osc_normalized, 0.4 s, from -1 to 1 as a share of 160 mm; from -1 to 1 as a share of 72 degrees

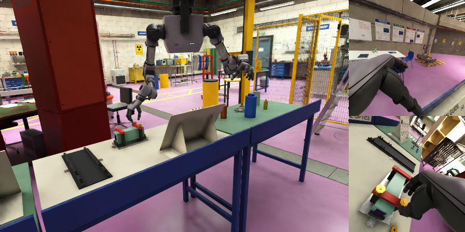R 245 -401 149, 0 0 -100, 45 -89 0, 36, tips 15 21 124, 23 72 125, 5 73 126, -11 40 66, -27 38 59. L 459 262 427, 40 -63 -66, -92 -32 -24, 96, tips 15 12 123, 26 -105 124, 5 -106 125, -16 -106 122, -40 -102 103. Base. Camera 1669 -280 569, -95 11 -28, 12 99 -4

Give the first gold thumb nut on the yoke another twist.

[0.129, 0.083, 0.026, 0.001, 0.003, 0.353, 0.24, 0.000, 0.000, 0.000, 0.000, 0.000, 0.000, 0.000, 0.000, 0.000, 0.000, 0.000, 0.000, 0.000, 0.000, 0.000, 0.000, 0.000, 0.000, 0.000, 0.000, 0.000, -1.00, 0.000, 0.000, 0.000, 0.000, 0.000, 0.000, 0.000, 0.000, 0.000, 0.000, 0.000, 0.000, 0.000, 0.000, 0.000, 0.000, 0.000, 0.000]
